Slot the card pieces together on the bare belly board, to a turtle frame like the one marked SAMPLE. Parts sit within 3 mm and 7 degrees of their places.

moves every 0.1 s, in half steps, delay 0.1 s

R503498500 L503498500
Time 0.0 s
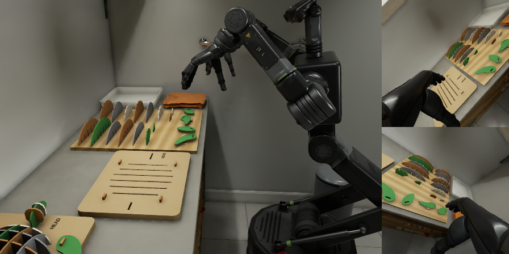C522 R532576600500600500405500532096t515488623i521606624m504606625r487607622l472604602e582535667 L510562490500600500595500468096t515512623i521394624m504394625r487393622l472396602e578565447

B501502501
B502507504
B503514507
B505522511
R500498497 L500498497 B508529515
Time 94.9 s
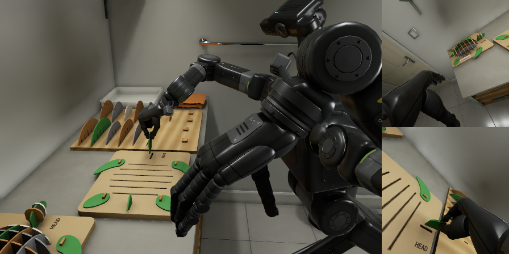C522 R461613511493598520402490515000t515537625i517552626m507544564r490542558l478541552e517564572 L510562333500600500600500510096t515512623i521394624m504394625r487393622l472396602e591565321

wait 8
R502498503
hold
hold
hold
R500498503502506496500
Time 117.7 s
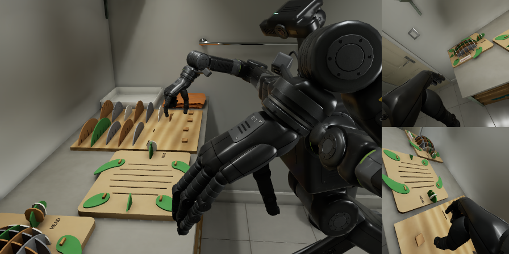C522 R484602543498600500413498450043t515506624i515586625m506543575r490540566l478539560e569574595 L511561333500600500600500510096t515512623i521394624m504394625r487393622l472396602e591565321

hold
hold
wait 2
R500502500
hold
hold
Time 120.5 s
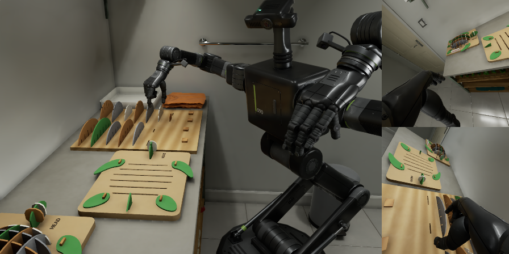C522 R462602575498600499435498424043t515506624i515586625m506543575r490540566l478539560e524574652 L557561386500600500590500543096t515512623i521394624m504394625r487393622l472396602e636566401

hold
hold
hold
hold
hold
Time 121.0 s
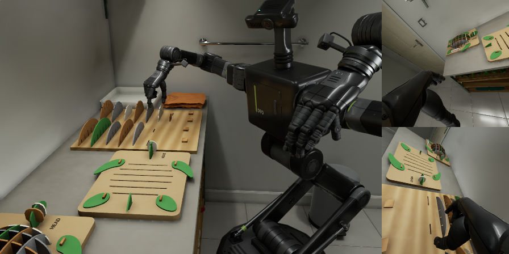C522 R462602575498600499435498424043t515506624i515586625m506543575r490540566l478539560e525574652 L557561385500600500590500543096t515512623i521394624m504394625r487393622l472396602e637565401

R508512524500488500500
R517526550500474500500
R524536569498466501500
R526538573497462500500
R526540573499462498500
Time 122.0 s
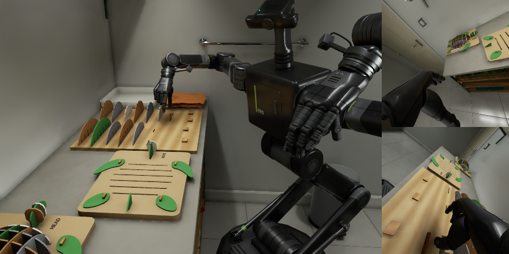C522 R471616600499600497477497403043t515506624i515586625m506543575r490540566l478539560e543574657 L558561385500600500590500543096t515512623i521394624m504394625r487393622l472396602e637565401

R512520536500480500500
hold
R500500500502498499500
hold
hold
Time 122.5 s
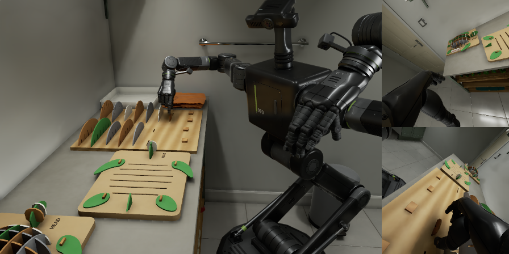C522 R474621608499600497492497400043t515506624i515586625m506543575r490540566l478539560e545575658 L558561385500600500590500543096t515512623i521394624m504394625r487393622l472396602e637565401

hold
hold
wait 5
R496516498t500505500i501495500
R496534498
R496544498i500495500
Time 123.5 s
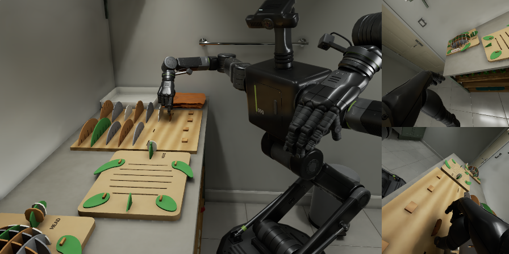C522 R473623608500600497491497400040t515509624i515584625m506543575r490540566l478539560e545575658 L558561385500600500590500543096t515512623i521394624m504394625r487393622l472396602e637565401

R497540500t500504500i500495500
R499530498i500495500
R500520500t500503500i500495500
Rt500504500i500495500
Rt500504500i500495500
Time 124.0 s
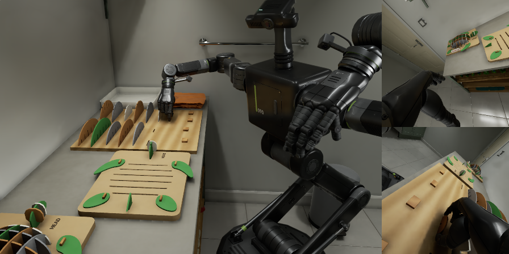C522 R473631608500600497492497400031t515514624i515577625m506543575r490540566l478539560e544575657 L558561385500600500590500543096t515512623i521394624m504394625r487393622l472396602e637565401

Rt500504500i500498500
Rt500503500i500496500m500500499
Rt500507499i500493499m500500497r500500497l501500497
R499496498
R499474498t501508499i501491498m500500497r500500497
R498450494499502498500m500500497r500500497l501500497
R495438474499512498500t500508499m500500497r500500497
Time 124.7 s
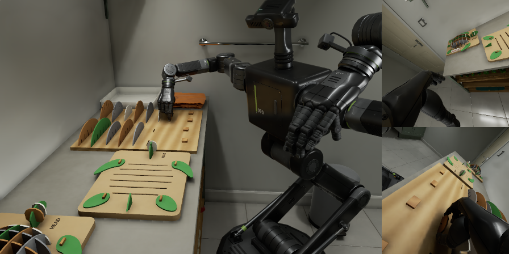C522 R473630608500600497492497400028t515516624i515574625m506543571r490540563l479539557e544575657 L558561385500600500590500543096t515512623i521394624m504394625r487393622l472396602e637565401

R493444446500524500500m501500497r500500497
R490460423500534500500m501500497r500501497l500501498
R489476414500538500500
R489486411500540500500m500501497e476498495
R488490409500542500500r499501499l500501499e468500494
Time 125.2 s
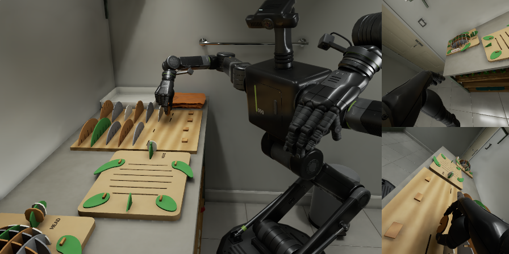C522 R472618595499600497471497404028t515515624i515574625m507543567r491541559l479540553e543574657 L558561385500600500590500543096t515512623i521394624m504394625r487393622l472396602e637565401

R488490409500542500500
R488488412500542500500
R489488411500542500500
R489488411498540501500
R488490409498540501500
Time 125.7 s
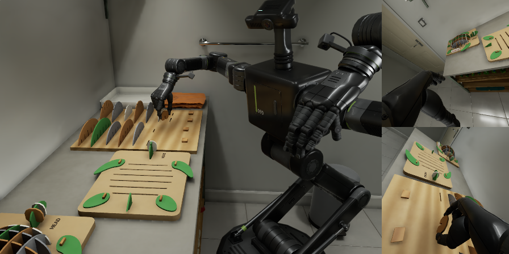C522 R469615571499600499438498422028t515515624i515574625m507544565r490541558l479541553e527574653 L558561385500600500590500543096t515512623i521394624m504394625r487393622l472396602e637565401

R488488412500542500500
R488488412500542500500
R488486412498542501500e391508429
R488488409498542501500e389502413
R489488411498542501500e393498398
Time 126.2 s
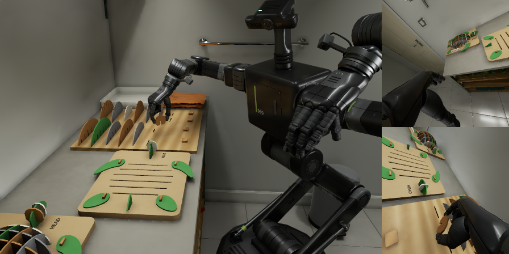C522 R466613551498600499417498445028t515515624i515574625m507544565r490541558l479541553e506576642 L557561385500600500590500543096t515512623i521394624m504394625r487393622l472396602e637565401

R490490413500542500500e400496387
R490490413500542500500
R489488411500542500500
R489488411500542500500
R490488413500540500500
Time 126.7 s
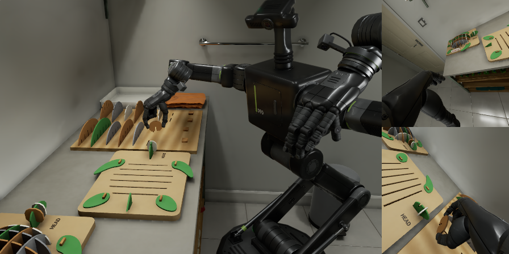C522 R463611529498600499403497477028t515515624i515574625m507544565r490541558l479541553e483575614 L557562385500600500590500543096t515512623i521394624m504394625r487393622l472396602e637565401

R491492417500538500500e463478376
R493510433500532500500e478472402
R494526455501522502500e490474436
R497524480500512500500
hold
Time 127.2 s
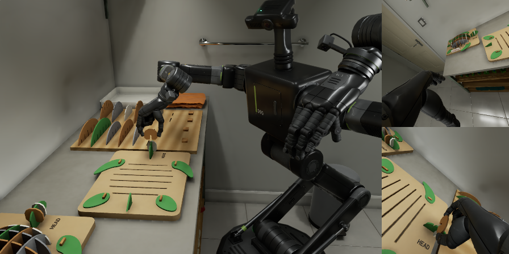C522 R461613510498600501400497507028t515515624i515574625m507544565r490541558l479541553e474570586 L557562385500600500590500543096t515512623i521394624m504394625r487393622l472396602e637565401

Rt501508499i500493499r500501499
R501498502498500501500
hold
hold
hold
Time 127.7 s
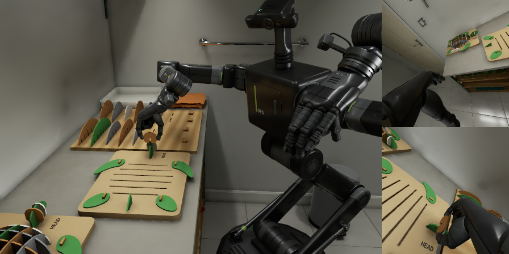C522 R461613509497600500400497509028t515516624i514574625m507544565r490542557l479541552e474570585 L557562385500600500590500543096t515512623i521394624m504394625r487393622l472396602e637565401

hold
hold
hold
hold
R502498506
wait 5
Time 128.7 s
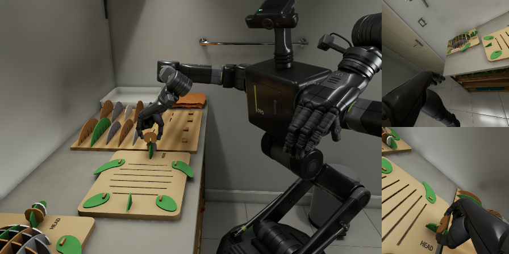C522 R461613510497600500400497509028t515516624i514574625m507544565r490542557l479541552e475570586 L557562385500600500590500543096t515512623i521394624m504394625r487393622l472396602e637565401

hold
R498502504502498499500
R498506504502496499500
R498512504
R500516503
R500520503
R501520502
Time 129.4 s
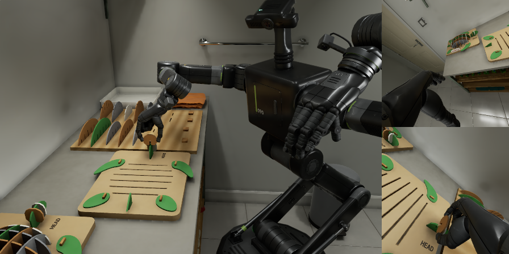C522 R461616510498600501400498507028t515516624i514574625m507544565r490542557l479541552e475571586 L557562385500600500590500543096t515512623i521394624m504394625r487393622l472396602e637565401

R501518502
R501516502
R501514502
R501516502t499508499i501492499
R502520503
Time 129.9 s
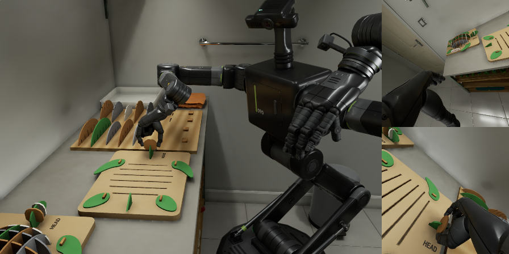C522 R461621510498600501400498507028t515516624i514574625m507544565r490542557l479541552e474575586 L557562385500600500590500543096t515512623i521394624m504394625r487393622l472396602e637565401

R501524504
R501516504
R500506503
hold
hold
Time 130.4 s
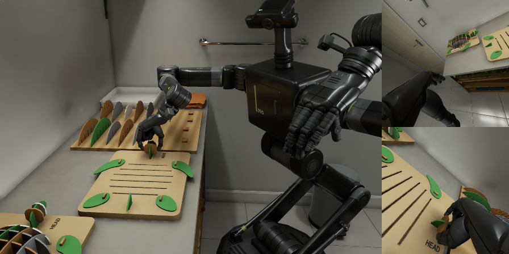C522 R461625510498600501400498507028t514516624i515574625m507544565r490542557l479541552e474577587 L557562385500600500590500543096t515512623i521394624m504394625r487393622l472396602e637565401

hold
R501500502t501504500i501496500
Rt499500500i500499500
Rt500499500i500501500
Rt500498500i500502500
R500498503t500498500i500502500
R500492503t500497500i500503500
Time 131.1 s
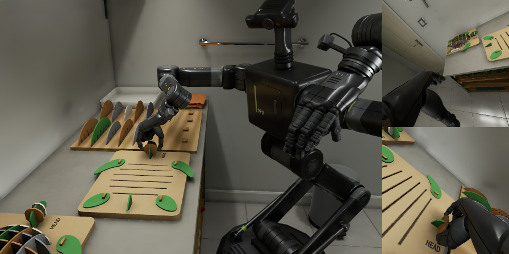C522 R461625510498600501400498507031t514514624i515576625m507544565r490542557l479541552e474577586 L557562385500600500590500543096t515512623i521394624m504394625r487393622l472396602e637565401

R501468504t500495500i500507500m500499504r500499502l500499502e500478503
R502448513t500497500i500506500m500500506r500499504l501498503
R501452549498502501500t501499500m500499507l501497503
R502470580m500500505l500499504
R501488569500502500500m500500504r500500502
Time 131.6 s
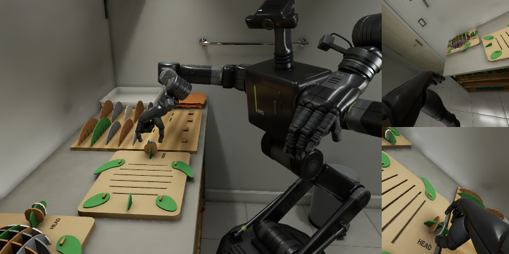C522 R461617515497600500400497508038t515510624i515583625m507543571r490541561l479539556e475573590 L557562385500600500590500543096t515512623i521394624m504394625r487393622l472396602e637565401

R501494532r500500502l500501503
R501498504r500500502l501500502
Rr500500502
Rr500500502
Rr500500502
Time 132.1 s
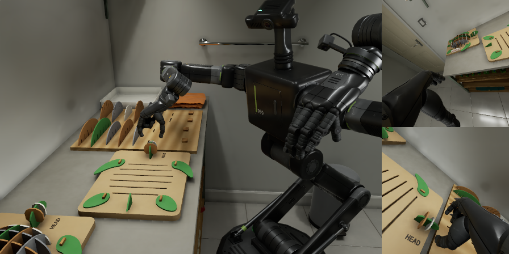C522 R461616521498600501400498508038t515510624i515583625m507544574r490541564l479539559e477573598 L557562385500600500590500543096t515512623i521394624m504394625r487393622l472396602e637565401

R501498512t500503500i500497500r500499502
R500496550t500508500i500492500
R500492594500502503500t500512500i500488500e535496591
R501490623500504503500t500511500i501488500e553494615
R504490626500504503500t500510500i501489500
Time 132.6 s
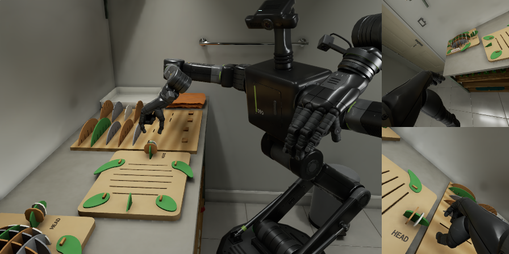C522 R461616533496600501400496509024t515519624i515574625m507544574r490540566l479539559e480572607 L557562385500600500590500543096t515512623i521394624m504394625r487393622l472396602e637565401

R504490624t500508500i500495500
R501490623501504502500t500502500i500496500
R500492624t500503500
R501492623501504502500t500502499i500495499r500500499
R501492623t500501500i500499500r500501500
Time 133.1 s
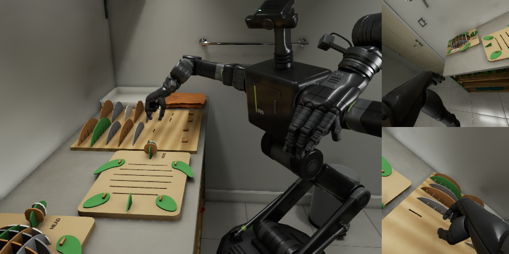C522 R461613567495600501401495512011t515528624i515564625m507544574r490540566l479539559e505574641 L557561385500600500590500543096t515512623i521394624m504394625r487393622l472396602e637565401

R501490623500504503500t500502499i500497499
R500490622500504503500t500506499i501494499m500500497r500501498l500501498
R500490622501504502500t500501500i500501500m499500500r500499500l500501500e621514550
R498490623501504502500r500499500l500500501
R499492620i499505501
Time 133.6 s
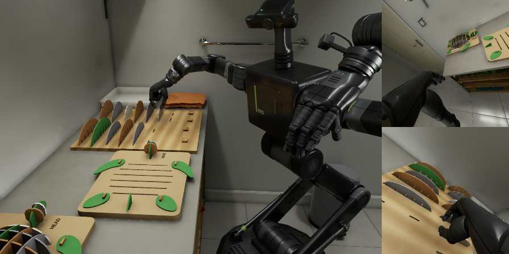C522 R461611594493600501401493515006t515531624i516561625m506544573r490540565l479539559e530576654 L558561385500600500590500543096t515512623i521394624m504394625r487393622l472396602e637565401

R500494619500504503500m500500501
R500496612e589512509
R501512586e568512505
R499530553501502502500e540510500
R498526524
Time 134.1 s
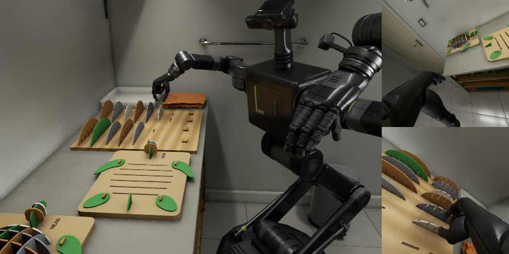C522 R461612620492600501402492517009t515530624i515564625m506544575r490540566l479539560e553579658 L558561385500600500590500543096t515512623i521394624m504394625r487393622l472396602e636565401

hold
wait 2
R499500498
hold
R496502495
hold
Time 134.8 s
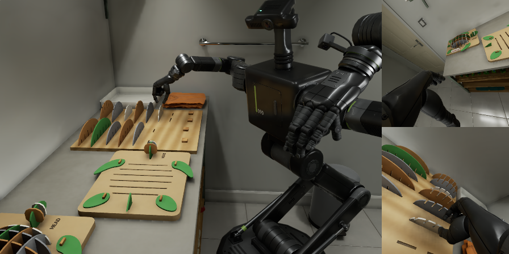C522 R461615622491600502402491517009t515530624i515564625m506544575r490540566l479539560e556579658 L558561385500600500590500543096t515512623i521394624m504394625r487393622l472396602e637565401

hold
hold
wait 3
R498514501t499504500i500495500
R500528503
R500536503t500504500i501495500
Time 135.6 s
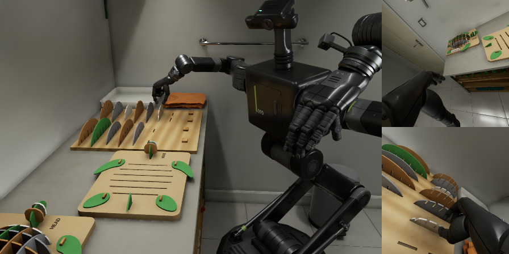C522 R461618621491600502402491517005t515532624i515561626m506544575r490540566l479539560e556579658 L558561385500600500590500543096t515512623i521394624m504394625r487393622l472396602e637565401

R500534503t501503500i501495500
R498526501t500503500i500495500
R498516501t500503500i500495500
R499508498t500503501i501494500
Rt500503501i501495500
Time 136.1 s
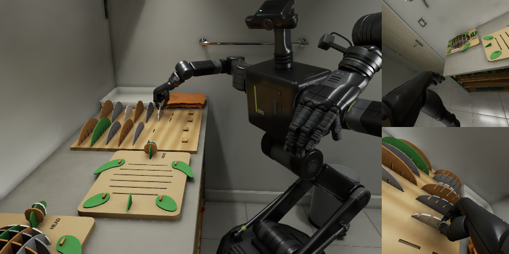C522 R461623622491600502402491517000t515536624i516555626m506544575r490540566l479539560e556579658 L558561385500600500590500543096t515512623i521394624m504394625r487393622l472396602e637565401

Rt500504500
Rt500503499i500496499
Rt501505498i501494498m500500497r500501498l500500498
R498496501t501506498i501493498r500500497
R497474500i501493498m500500497l501500497
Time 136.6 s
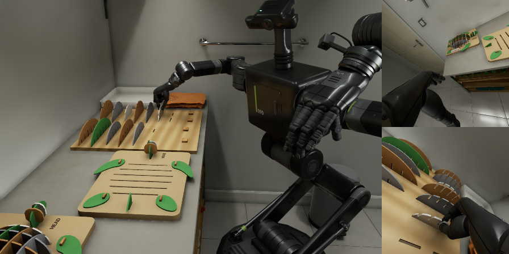C522 R461623622491600502402491517000t515537625i517552626m506544573r490540565l479539559e556579658 L558561385500600500590500543096t515512623i521394624m504394625r487393622l472396602e637565401

R498448494498498501500m500500497r500500497e494504499
R497438462498490501500e477504499
R496442431500480500500m500500497l500501498e456498498
R494460400502474499500e436496497
R493476386502470499500
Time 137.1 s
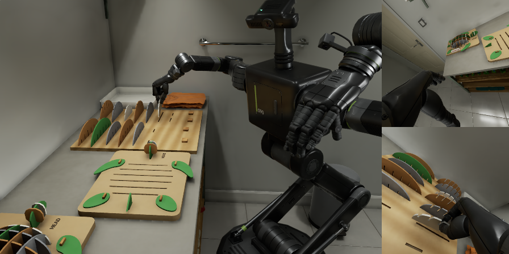C522 R460612613491600501401491509000t515537625i517552626m506544569r490540561l479540556e553579658 L558561385500600500590500543096t515512623i521394624m504394625r487393622l472396602e637565401

R493484379501468502500
R494488378501468502500
R496486376500468500500
R496486379500468500500
R496486379500468500500
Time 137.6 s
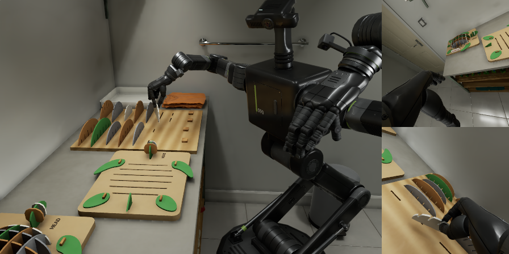C522 R459608583490600499402490482000t515537625i517552626m506544568r490540561l479540555e532576655 L558561385500600500590500543096t515512623i521394624m504394625r487393622l472396602e637565401

R494486380501468502500
R494486380501468502500
R494486380501468502500
R496486379500468500500e407486432
R496484379498468501500e415480426
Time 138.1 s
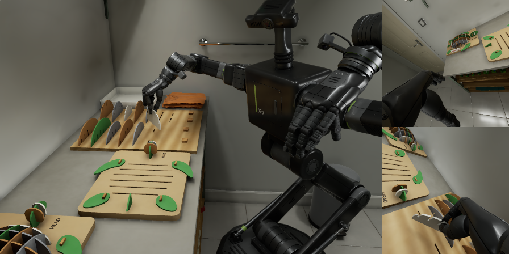C522 R458605553490599498411490456000t515537625i517552626m506544568r490540561l479540555e508573643 L557561385500600500590500543096t515512623i521394624m504394625r487393622l472396602e637565401

R497484381500468503500
R497484381500468503500
R497486381501468502500
R496486379500468500500
R497486381500468500500e447486405
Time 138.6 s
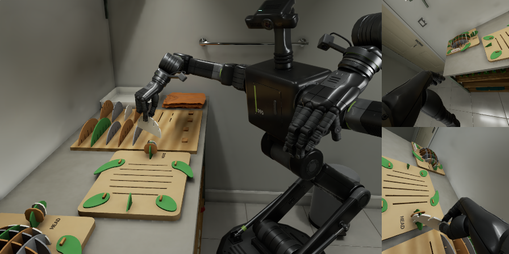C522 R457601523490599496426490434000t515537625i517552626m506544568r490540561l479540555e488569622 L557561385500600500590500543096t515512623i521394624m504394625r487393622l472396602e637565401

R495486382500468503500e455486402
R496484384500468503500e462486401
R496484384500470503500e468490399
R496484384498470501500e475492395
R496484384498468501500e482494394
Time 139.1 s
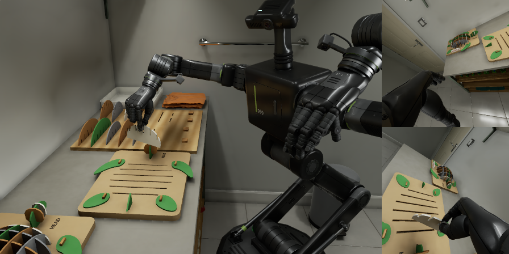C522 R456598493491599495446491416000t515537625i517552626m506544568r490540561l479540555e477566597 L557562385500600500590500543096t515512623i521394624m504394625r487393622l472396602e637565401

R495484382500468503500
R495486385500468503500
R495496385500470503500
R496510386498470501500
R498542402498474501500
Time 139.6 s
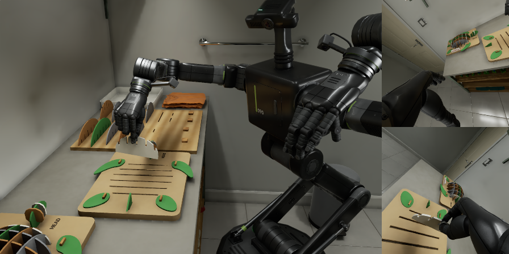C522 R455596464491599493471491405000t515537625i517552626m506544568r490540561l479540555e475565570 L557562385500600500590500543096t515512623i521394624m504394625r487393622l472396602e637565401

R497568425498480501500i501495498r499501499e513538426
R496580458500488503500e508540457
R497572482498494501500e503536480
R499546498
hold
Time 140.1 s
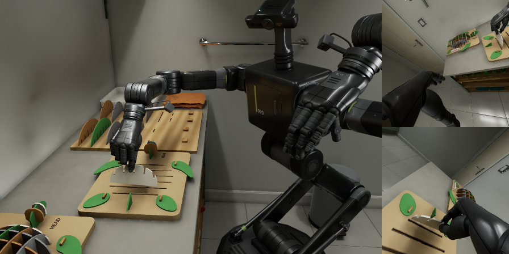C522 R455613449492599492484491402000t515536625i517550625m506544568r490541560l479540555e477574553 L557562385500600500590500543096t515512623i521394624m504394625r487393622l472396602e637565401

hold
R501498504
hold
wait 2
R502496506
R503496508
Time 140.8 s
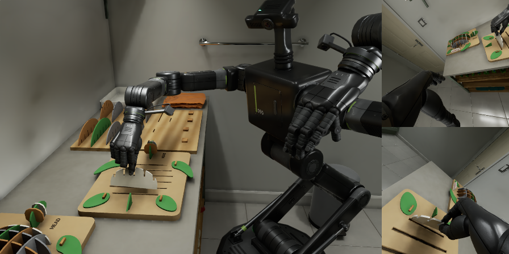C522 R455614449492599492484491402000t515536625i517550625m506544568r490541560l479540555e477575554 L557562385500600500590500543096t515512623i521394624m504394625r487393622l472396602e637565401

hold
hold
hold
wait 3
R498494497509506498500
R495494489516512498500
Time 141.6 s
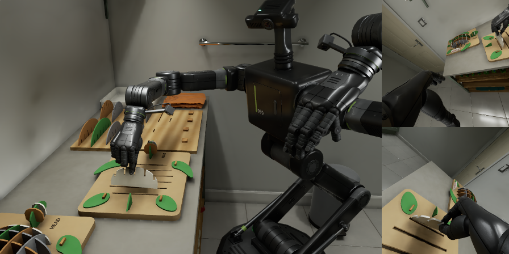C522 R455613450492599492484491402000t515536625i517550625m506544568r490541560l479540555e477575554 L557562385500600500590500543096t515512623i521394624m504394625r487393622l472396602e637565401

R497502490513510498500
R499512496
R500518503
R501516504
R501512504
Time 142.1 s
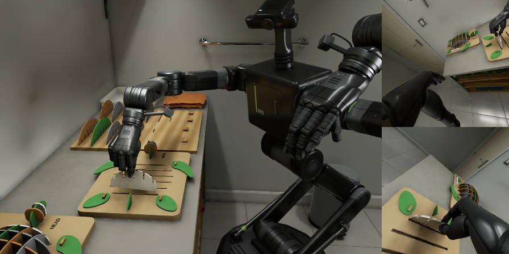C522 R454615448493600500478499402000t515536625i517550625m506544568r490541560l479540555e479574548 L557562385500600500590500543096t515512623i521394624m504394625r487393622l472396602e637565401

R502510503
R501510502
R502512503
R504506502
R507502502
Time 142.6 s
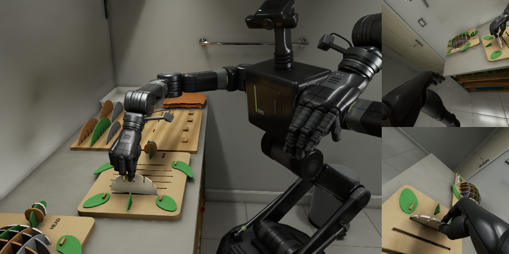C522 R454619449493600500478498402000t515536625i517550625m506544568r490541560l479540555e478576549 L557562385500600500590500543096t515512623i521394624m504394625r487393622l472396602e637565401

R501504502501500494500
R497510502499500488500
R492514503499500488500
R495514504500500493500
R498508504
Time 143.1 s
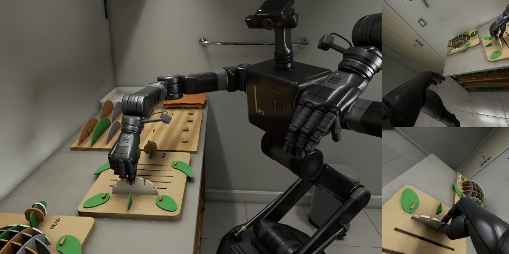C522 R454621449499600500478499402000t515536625i517550625m506544568r490541560l479540555e479578548 L557562385500600500590500543096t515512623i521394624m504394625r487393622l472396602e637565401

R500502503499500498500
hold
hold
hold
Rt500504499i500499500
Rt500499500i500501500
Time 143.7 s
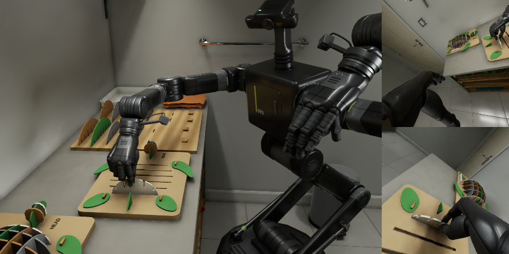C522 R454623449501600499478500402000t515536625i517550625m506544568r490541560l479540555e479579548 L557562385500600500590500543096t515512623i521394624m504394625r487393622l472396602e637565401

hold
Rt500498500i500501500
R502496503t500499500i499503501
R502492503t500498500i499505502
R502470503t501493499i498516501m500500502r500500502l500500502
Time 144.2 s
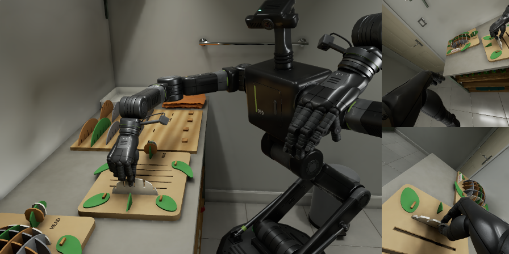C522 R454623449501600500478500402000t515532625i517550625m506544568r490541560l479540555e479579548 L557562385500600500590500543096t515512623i521394624m504394625r487393622l472396602e637565401

R499446508500502500500t501491499i498518501m500500504r500499503l500499502
R494438536500508500500t500495499i498513500m500500505r500499504l500499503e489462533
R488448571498516501500t499500500i500504499m500500502r500500502
R483468602498524501500t500503500m500500502r500500502l501500502
R479484617498528501500t500503500i500498499r500500502
